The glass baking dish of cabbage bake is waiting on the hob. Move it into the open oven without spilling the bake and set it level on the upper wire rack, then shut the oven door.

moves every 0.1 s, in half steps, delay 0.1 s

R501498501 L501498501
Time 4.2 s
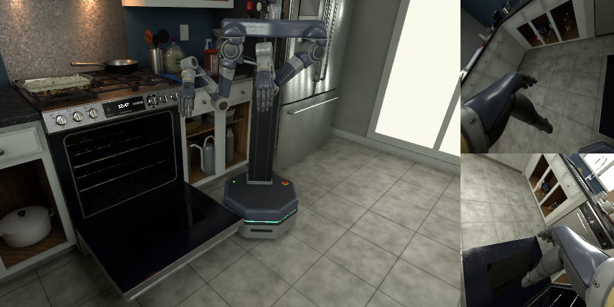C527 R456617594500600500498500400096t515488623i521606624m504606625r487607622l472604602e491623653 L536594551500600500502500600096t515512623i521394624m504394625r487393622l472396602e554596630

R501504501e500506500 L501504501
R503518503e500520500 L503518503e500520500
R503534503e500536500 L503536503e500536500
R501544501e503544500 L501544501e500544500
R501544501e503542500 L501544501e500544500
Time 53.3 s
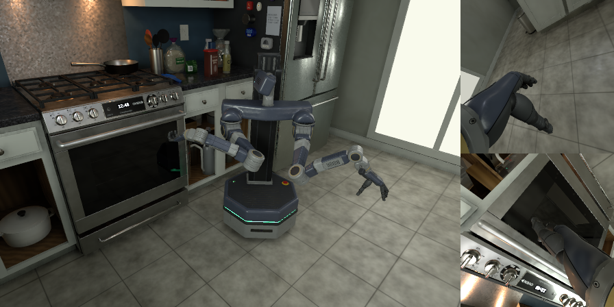C527 R426651630433458561469591529000t564595580i523581605m505584611r486579606l468569591e536676580 L681706546499600500405499530096t515512623i521394624m504394625r487393622l472396602e598697580

done
